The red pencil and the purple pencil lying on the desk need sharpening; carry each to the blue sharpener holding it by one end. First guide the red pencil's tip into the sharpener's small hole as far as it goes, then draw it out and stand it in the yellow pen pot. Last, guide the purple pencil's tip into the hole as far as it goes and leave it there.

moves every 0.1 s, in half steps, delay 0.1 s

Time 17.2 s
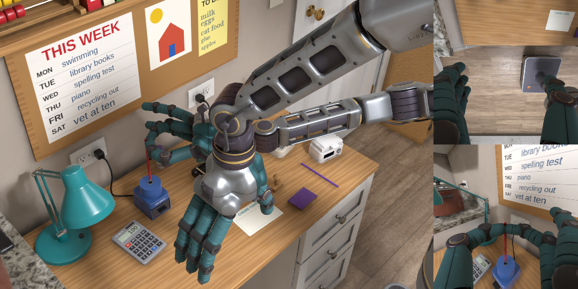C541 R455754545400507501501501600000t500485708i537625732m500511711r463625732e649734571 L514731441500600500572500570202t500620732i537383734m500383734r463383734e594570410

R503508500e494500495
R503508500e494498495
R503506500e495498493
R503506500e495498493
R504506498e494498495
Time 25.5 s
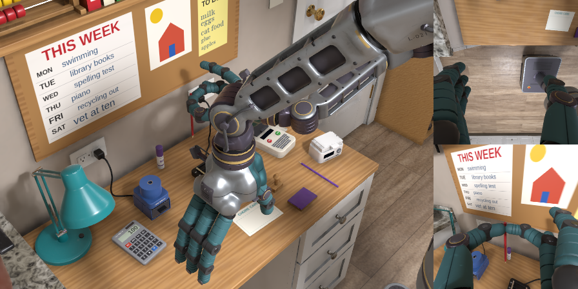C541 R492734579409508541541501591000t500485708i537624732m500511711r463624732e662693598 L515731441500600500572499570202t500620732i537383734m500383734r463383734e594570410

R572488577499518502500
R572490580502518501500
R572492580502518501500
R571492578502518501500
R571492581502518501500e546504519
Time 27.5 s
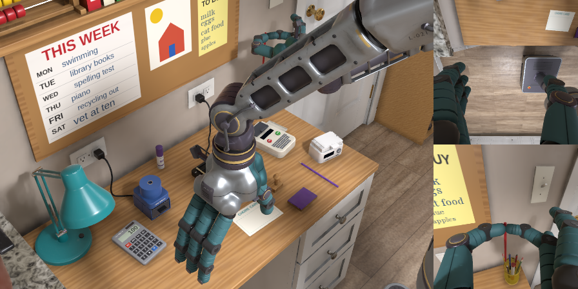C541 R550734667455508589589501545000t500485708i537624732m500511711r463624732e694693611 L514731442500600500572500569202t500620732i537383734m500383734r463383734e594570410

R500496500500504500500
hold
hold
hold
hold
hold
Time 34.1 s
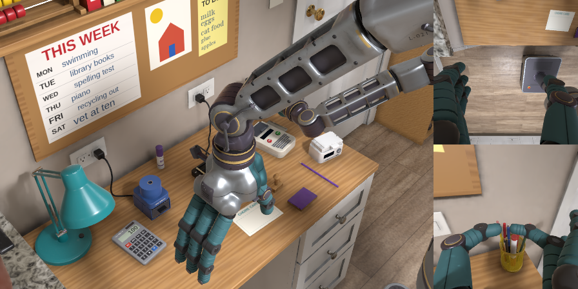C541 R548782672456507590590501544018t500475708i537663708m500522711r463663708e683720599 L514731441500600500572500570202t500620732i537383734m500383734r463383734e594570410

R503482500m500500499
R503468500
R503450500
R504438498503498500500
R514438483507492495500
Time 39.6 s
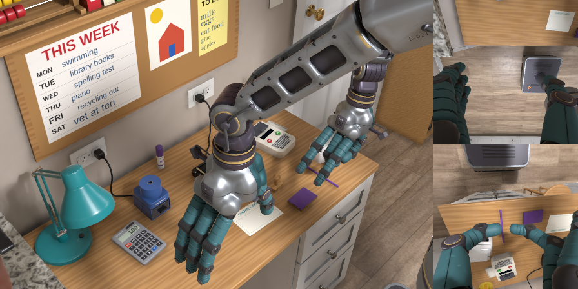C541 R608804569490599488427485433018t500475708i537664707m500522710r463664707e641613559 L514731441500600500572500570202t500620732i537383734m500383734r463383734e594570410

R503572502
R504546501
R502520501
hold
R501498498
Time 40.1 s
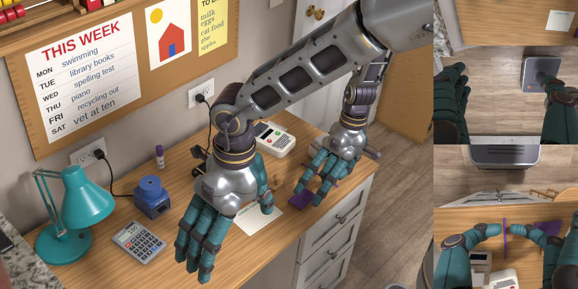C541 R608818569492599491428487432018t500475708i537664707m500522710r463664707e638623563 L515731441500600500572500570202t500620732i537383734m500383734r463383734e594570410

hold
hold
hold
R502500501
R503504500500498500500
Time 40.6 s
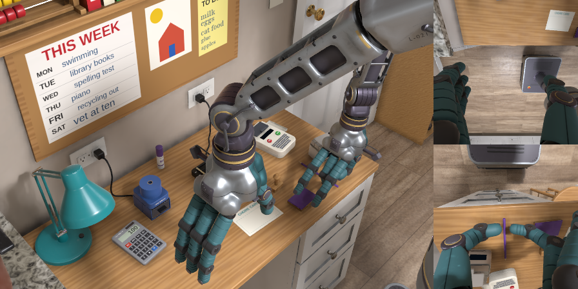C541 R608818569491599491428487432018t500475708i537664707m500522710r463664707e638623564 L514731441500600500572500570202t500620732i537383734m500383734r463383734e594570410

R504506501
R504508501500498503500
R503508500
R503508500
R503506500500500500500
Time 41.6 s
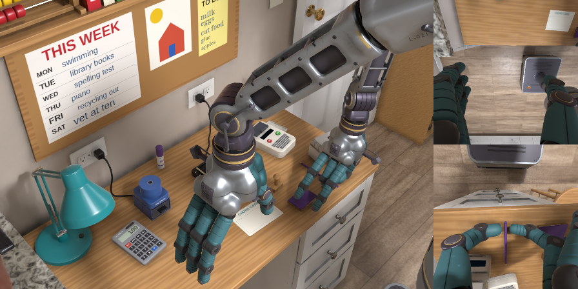C541 R609823569491599491429487431017t500476707i537664707m500522710r463664707e638627567 L515731441500600500572500570202t500620732i537383734m500383734r463383734e594570410

hold
hold
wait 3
R502498501t500505500m500495500
hold
hold
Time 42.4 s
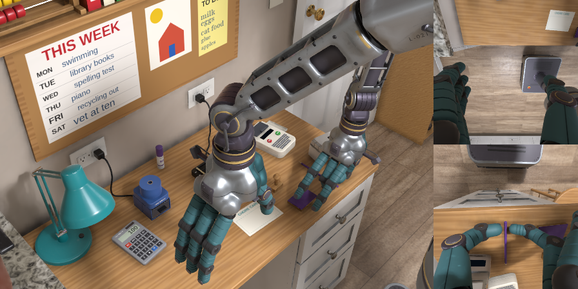C541 R608823569491599491429487431014t500478708i537664707m500519710r463664707e638627567 L514731441500600500572500570202t500620732i537383734m500383734r463383734e594570410

Rt500504500m500495500
R503498500t500503500m500495500
Rt500503500m500495500
Rt500504500m500495500
Rt500504500m500496500
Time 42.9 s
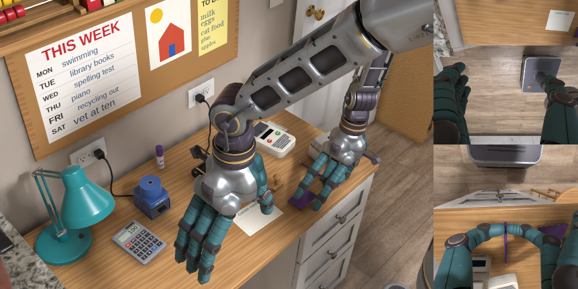C541 R608823569491599491429487431000t500483708i537664707m500512710r463664707e638627567 L514731441500600500572500570202t500620732i537383734m500383734r463383734e594570410

R503496500499500502500t500504500
R503496500498500503500t500501498i500499501m500497498r500499501
R502496501496500505500t500502498i500494505m500495497r500494505
R502496501495500506500t500503498i500492507m500494497r500492507
R504496501495500506500t500504498i500491507r500492507
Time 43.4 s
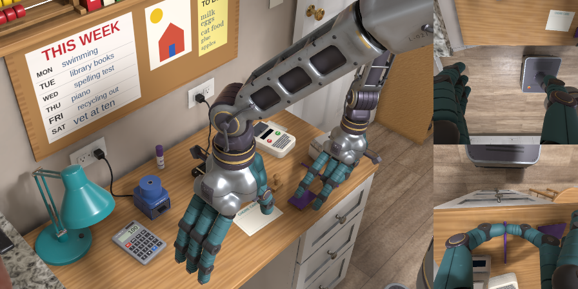C541 R608823569488599489429484431000t500484708i537659711m500511710r463659711e642628572 L514731441500600500572499570202t500620732i537383734m500383734r463383734e594570410

R503490500496500505500i500491507m500493497r500491507
R503464500t500505497i500492506
R503442500497500500500i500491506m500492496r500495504
R503454500i500492505r500494504
Rt500506496i500492505m500491495r500494504
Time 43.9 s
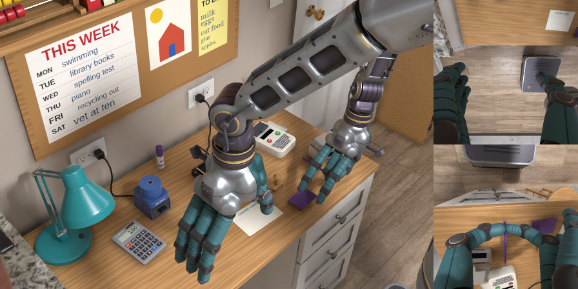C541 R608814569486598487430481432000t500484708i537646721m500511711r463649719e647620572 L515731441500600500572499570202t500620732i537383734m500383734r463383734e594570410

R503500500i500492505m500490494
R502500501500500500500t500507496i500492504r500494504
Ri500493504m500489494r500493504
R504496498t500508495i500494503m500488493r500493504
Ri500495503r500494503
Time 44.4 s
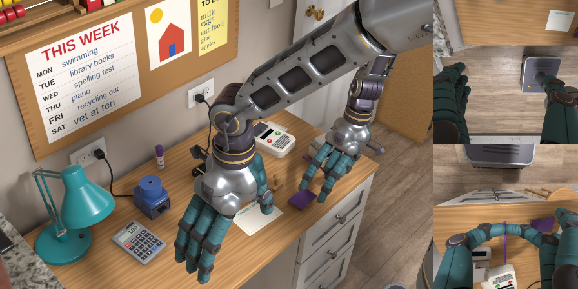C541 R608814569486598487430481432000t500484708i537635727m500511711r463639725e646621571 L514731441500600500572500570202t500620732i537383734m500383734r463383734e594570410

Rt500509495i500494503m500487493r500492504
R503488500i500497502m500486492
R503470500t500509494i500499500r500496502
R497442498497502500500t500510494i500502499m500485491
R487416490490508503500m500484491e518440468
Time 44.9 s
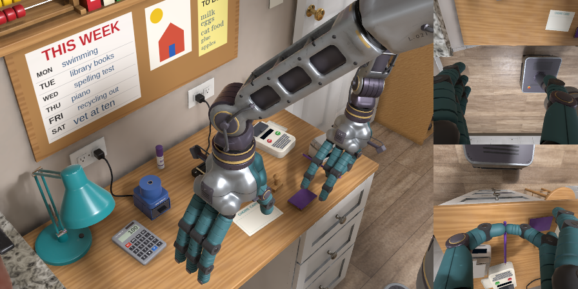C541 R608808569486598486429480432000t500484709i537630729m500511711r463631729e648615569 L514731441500600500572500570202t500620732i537383734m500383734r463383734e594570410

R478402486485514503500t500511493i500501500m500484490e526436470
R475400483482516504500e525440469
R465404480479516504500i500497501m500482489r500498501
R457408477478518506500t500512493i500496502r500497501
R450412476478518506500t500512492i500496502m500481488r500496502
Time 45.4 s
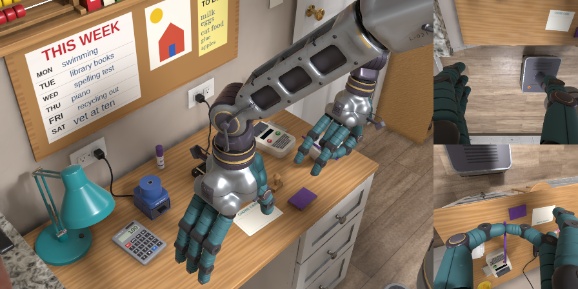C541 R600785564479595475422468446000t500484709i537630730m500510711r463630729e655601563 L515731441500600500572500570202t500620732i537383734m500383734r463383734e594570410

R444416474477518507500i500497502r500496502
R437422473474520507500e516488500
R430430473474522507500i500497501r500497501e512498507
R425438472474520507500
R417444470474520510500
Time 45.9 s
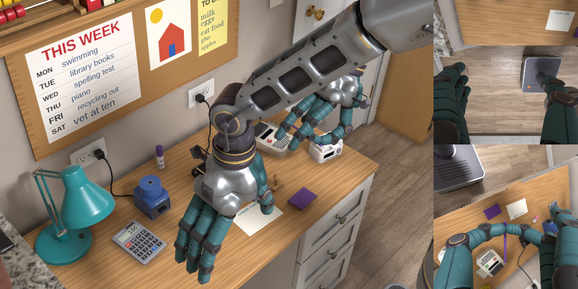C541 R581762556466585461416454473000t500484709i537624732m500510711r463625732e660593558 L515731441500600500572500570202t500620732i537383734m500383734r463383734e594570410

R412452469474522510500
R413458472474522510500
R410462472473522512500
R406468474473524512500e487538533
R406472474476524511500e484542533
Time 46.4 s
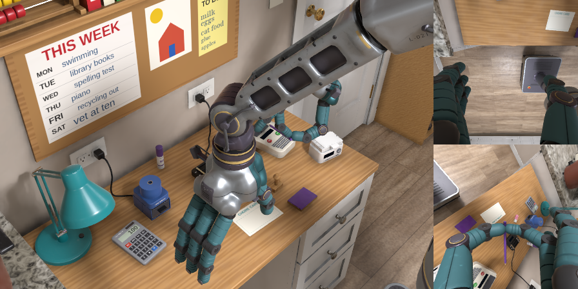C541 R555752548452572451416445502000t500484709i537624732m500510711r463624732e657598561 L514731441500600500572500570202t500620732i537383734m500383734r463383734e594570410

R405476476476522511500
R403480475475524513500
R403484477475524513500
R404486480476526511500
R402486482476526511500
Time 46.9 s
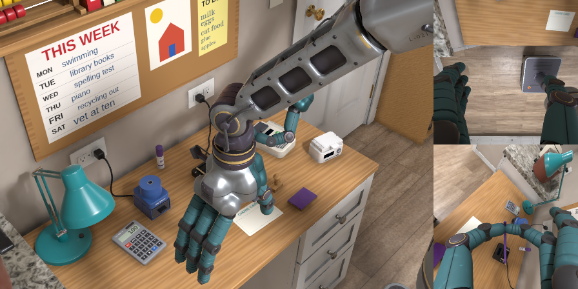C541 R527747542437557448423444531000t500484709i537624732m500510711r463624732e649609565 L514731441500600500572500570202t500620732i537383734m500383734r463383734e594570410

R401488483475526513500
R400492485475528513500
R401494486475528513500
R403494487475528513500
R406494490475530513500
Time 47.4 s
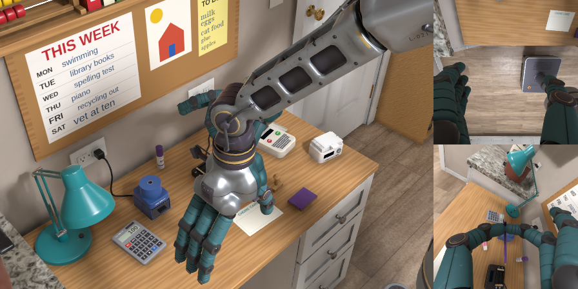C541 R499745538422540452438449560000t500484709i537624732m500510711r463624732e641626569 L514731441500600500572500570202t500620732i537383734m500383734r463383734e594570410

R409496492473530512500
R416498497473530512500
R420500501473530512500
R426502500473530512500
R432504503473530512500
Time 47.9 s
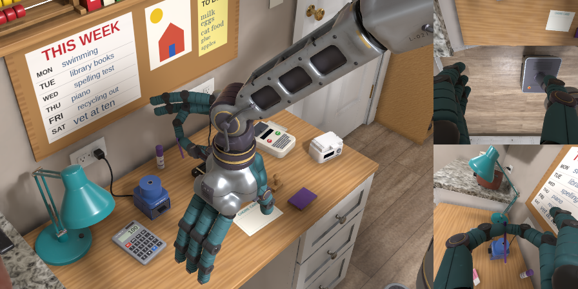C541 R475745537409522465459464584000t500484709i537624732m500510711r463624732e632645570 L514731441500600500572500570202t500620732i537383734m500383734r463383734e594570410

R439506506473530512500
R446510511474528510500
R453512514474528510500
R460514515474530510500
R472520516474528510500
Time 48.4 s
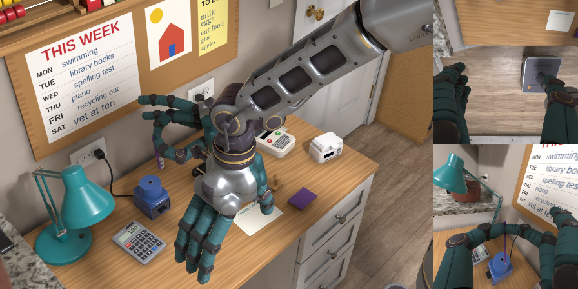C541 R459748541402508484483484597000t500484709i537624732m500510711r463624732e626664567 L514731441500600500572500570202t500620732i537383734m500383734r463383734e594570410

R479522517475526509500
R488520519479524507500
R496514512485518506500
R502508507492510504500
hold
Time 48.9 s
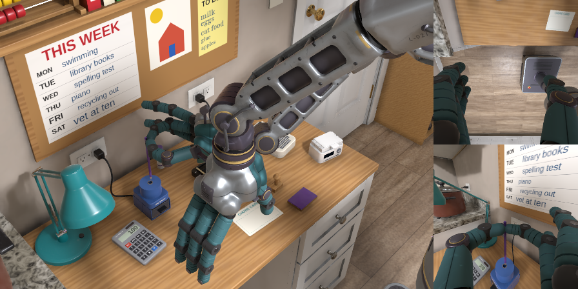C541 R455753545400501500500500600000t500484709i537624732m500510711r463624732e623676564 L514731441500600500572500570202t500620732i537383734m500383734r463383734e594570410

hold
R503496500
hold
R501498498
R498500496
R498502496
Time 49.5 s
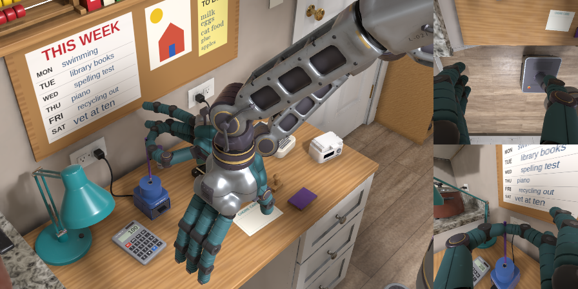C541 R455754545400501500500500600000t500484709i537624732m500510711r463624732e623677563 L514731441500600500572500570202t500620732i537383734m500383734r463383734e594570410

R501504498
R503506500
R503506500
R503506500
R506508499
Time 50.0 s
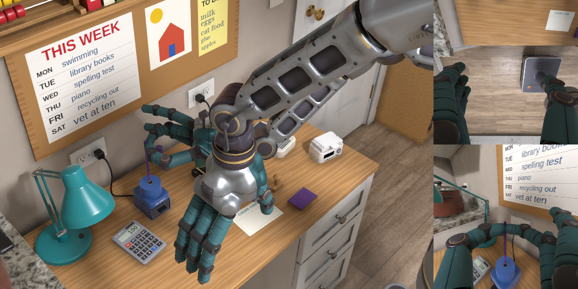C541 R454756545400501500500500600000t500484709i537624732m500510711r463624732e622679562 L514731441500600500572500570202t500620732i537383734m500383734r463383734e594570410

R506508499
R503506500
R503504500
R503506500
R504508501
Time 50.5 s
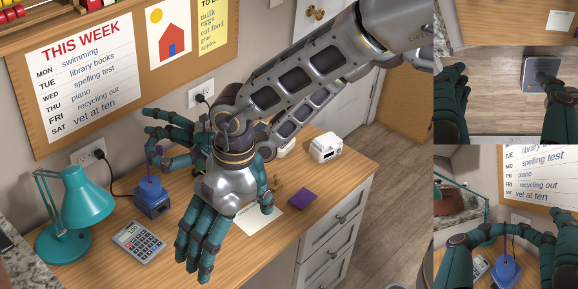C541 R455759544400501500500500600000t500484709i537624732m500510711r463624732e622682562 L514731441500600500572500570202t500620732i537383734m500383734r463383734e594570410

R504508501
R503506500
R503506500
R503506500
R504506501
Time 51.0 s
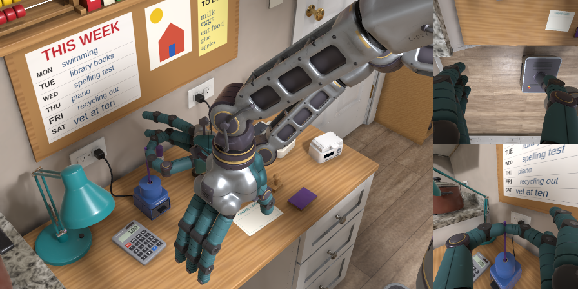C541 R455763545400501500500500600000t500484709i537624732m500510711r463624732e622685561 L514731441500600500572500570202t500620732i537383734m500383734r463383734e594570410

R503506500
R503506500
R504506498
R504506498
R503506500
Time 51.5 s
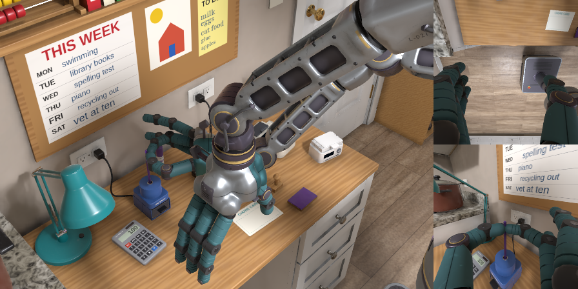C541 R454765544400501500500500600000t500484709i537624732m500510711r463624732e621687560 L514731441500600500572500570202t500620732i537383734m500383734r463383734e594570410

R503496500
hold
hold
hold
hold
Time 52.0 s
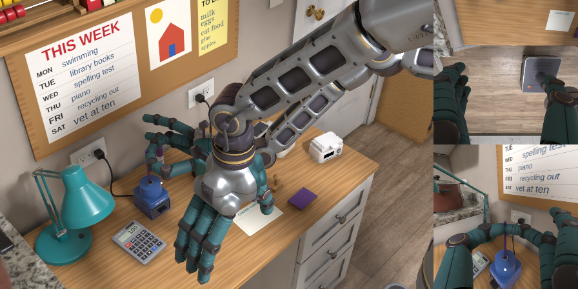C541 R454765545400501500500500600000t500484709i537624732m500510711r463624732e621687560 L514731441500600500572500570202t500620732i537383734m500383734r463383734e594570410

hold
R504498501
R504500501
hold
hold
R503500500
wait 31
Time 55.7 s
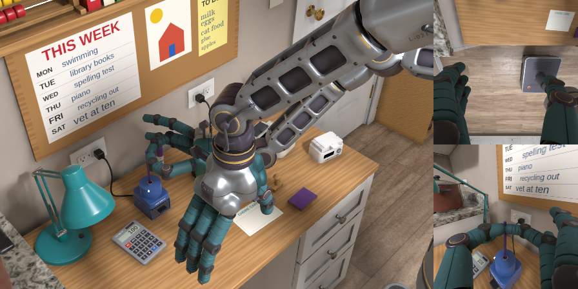C541 R454765545400501500500500600000t500484709i537624732m500510711r463624732e621687560 L515731441500600500572500570202t500620732i537383734m500383734r463383734e594570410

hold
hold
hold
R503496500
hold
hold
Rt500513491m500482489
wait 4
Rt500510493m500486492
Rt500503498m500495498
Rt500499500m500501500
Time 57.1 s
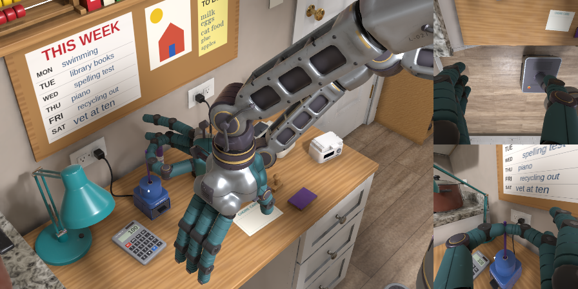C541 R454765545400501500500500600000t500484709i537624732m500511711r463624732e621687560 L514731441500600500572500570202t500620732i537383734m500383734r463383734e594570410

Rt500498500
Rt500497500m500503500
Rt500494500i500517492m500507500r500516492
R503492500t500490500i500526485m500512500r500522488
Ri500526485m500511500r500522487
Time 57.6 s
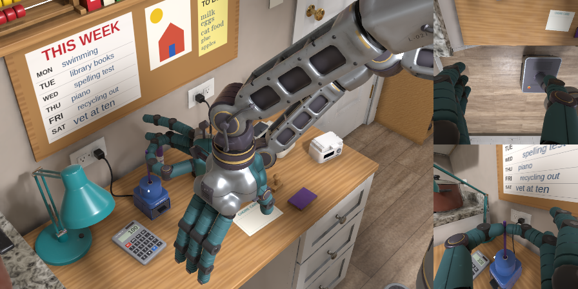C541 R454765545400501500500500600007t500480709i537634728m500515711r463633728e621687560 L514731441500600500572500570202t500620732i537383734m500383734r463383734e594570410

Ri500521485r500520486
Ri500514489r500516489
Rr500512491
Ri500504496r500508494
R506496499i500506494
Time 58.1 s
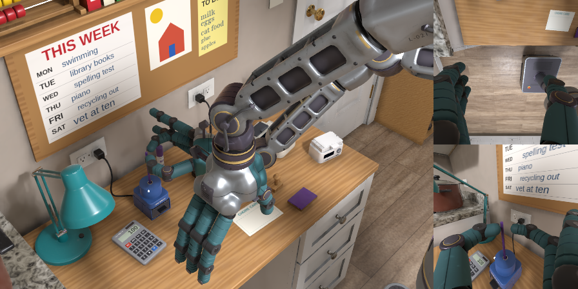C541 R454765545400501500500500600024t500473708i537657713m500524711r463660710e621687560 L514731441500600500572500570202t500620732i537383734m500383734r463383734e594570410

R514498501i500504496
R526496500t500501499i500509492
R543490501
R560482501
R574472502
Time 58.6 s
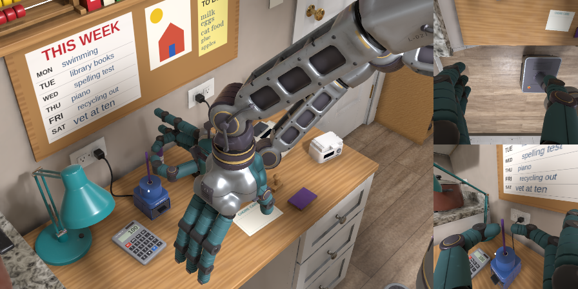C541 R461765545400501501501500600023t500473708i537659712m500524711r463664707e625682566 L514731441500600500572499570202t500620732i537383734m500383734r463383734e594570410

R580466499i500506494
R578462501i500506494
R568462500r500501499
R553468501
R537476498
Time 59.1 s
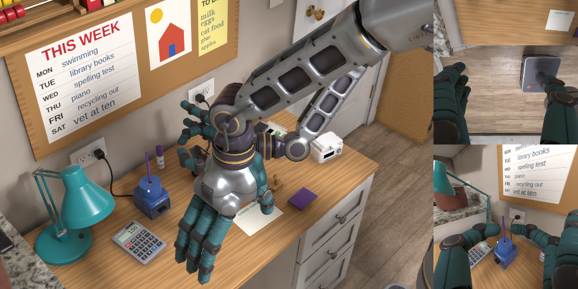C541 R481757544400502501501500600023t500473708i537659711m500524711r463663708e634668577 L515731441500600500572499570202t500620732i537383734m500383734r463383734e594570410

R521484499
hold
hold
hold
hold
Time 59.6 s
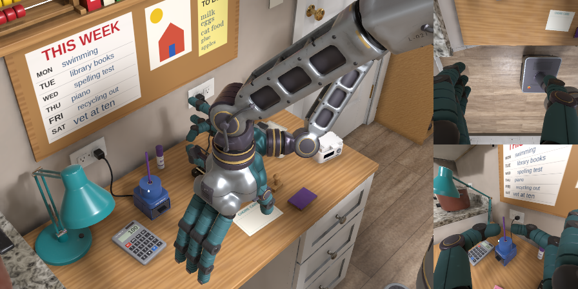C541 R485755544400501500500500600023t500473708i537659711m500524711r463663708e635668578 L514731441500600500572500569202t500620732i537383734m500383734r463383734e594570410

hold
R503496500
hold
hold
hold
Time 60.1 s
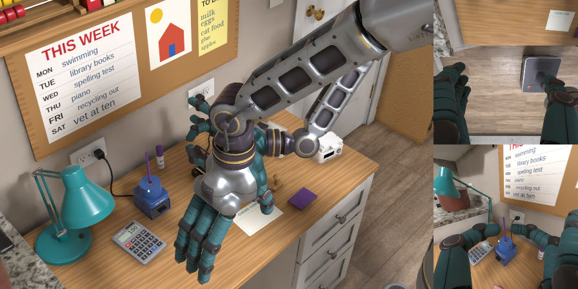C541 R485755544400501500500500600023t500473708i537659711m500524711r463663708e635668578 L514731441500600500572500570202t500620732i537383734m500383734r463383734e594570410

hold
hold
hold
hold
hold
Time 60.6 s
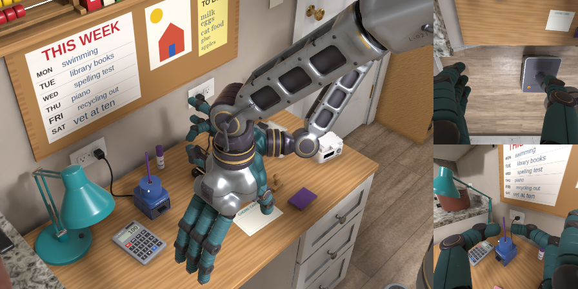C541 R485755544400501500500500600023t500473708i537659711m500524711r463663708e635668578 L514731441500600500572500570202t500620732i537383734m500383734r463383734e594570410

done
